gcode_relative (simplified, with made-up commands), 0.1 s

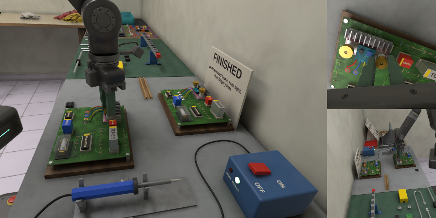R 431 129 71, 0 0 -100, 71 -71 0, 21. Base. Camera 613 -329 361, -7 86 -51, 99 12 7

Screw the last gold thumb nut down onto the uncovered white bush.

G91 G1 X0.0 Y0.0 Z0.0 A0.0 B0.0 C0.0 S30.6
